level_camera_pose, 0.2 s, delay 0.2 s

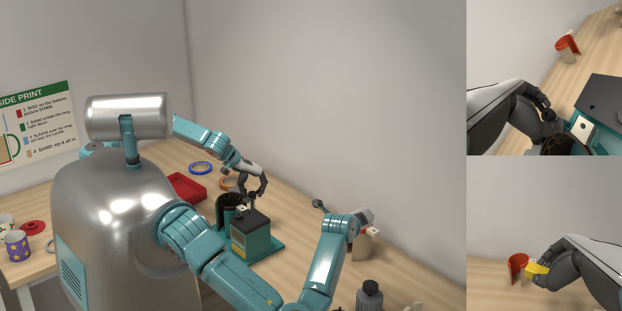R 276 930 1292, -12 76 64, 91 -17 37, 19, tips 15 29 124, 21 63 125, 4 63 125. L 11 1008 1608, -1 100 1, -96 0 -28, 31, tips 15 -23 124, 25 -69 125, 6 -69 125. Base. Camera 1172, -2 47 88, 100 5 0
R569733573488576564591483537019t500500500i500500500m500500500 L503752652499600501404500472031t500500500i500500500m500500500 B500500500

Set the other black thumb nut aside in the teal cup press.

R569733573488576564591483537004t501516495i499491497m501494498 L503752652500600500408500539032i499499500
